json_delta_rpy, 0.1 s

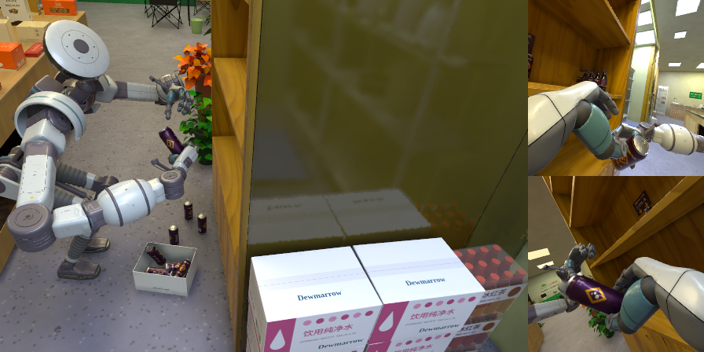R 614 -199 862, -37 87 -32, 78 48 39, 51, tips 21 22 153, 29 93 155, 6 94 154. L 591 -88 990, -10 -86 -50, -73 40 -56, 62, tips 21 -17 153, 30 -99 155, 6 -99 154. Base. Camera 804 -1531 1657, 11 82 -56, 99 -8 7

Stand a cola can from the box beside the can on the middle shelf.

{"right": {"position": {"x": 0.6, "y": -0.1, "z": 2.7}, "grip": 0.30}, "left": {"position": {"x": -1.9, "y": -1.2, "z": -1.5}, "rotation": {"roll": 0.4, "pitch": -0.2, "yaw": -0.3}}}
